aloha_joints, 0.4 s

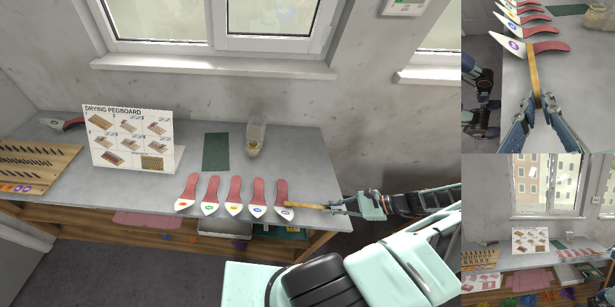R joints 65 66 14 91 24 61 10, 377 -216 30, 18 73 -66, 97 -1 24, 13. Torso joints 404. Base. Head 6 49. Camera -2 143 758, 66 7 -75, 10 -99 0
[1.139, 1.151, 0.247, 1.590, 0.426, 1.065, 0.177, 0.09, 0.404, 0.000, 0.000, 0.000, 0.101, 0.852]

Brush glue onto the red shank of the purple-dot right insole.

[1.143, 1.159, 0.240, 1.565, 0.421, 1.086, 0.179, 0.07, 0.404, 0.000, 0.000, 0.000, 0.098, 0.850]
